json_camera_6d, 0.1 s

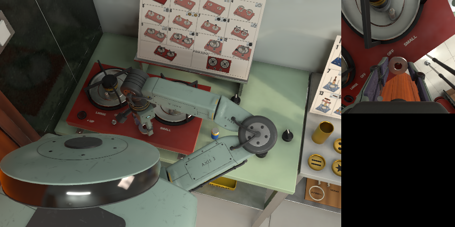R -87 40 1192, 5 49 87, 55 71 -43, 48. Base. Camera 1918, -5 -49 -87
{"arm": {"position": [-0.087, 0.040, 1.192], "rotation": [0.832, -0.500, 0.240, 0.553, 0.711, -0.435], "gripper": 0.048}, "base": [0.000, 0.000, 0.000]}

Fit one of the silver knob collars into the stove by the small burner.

{"arm": {"position": [-0.087, 0.042, 1.195], "rotation": [0.832, -0.501, 0.240, 0.553, 0.711, -0.435], "gripper": 0.039}, "base": [0.000, 0.000, 0.000]}
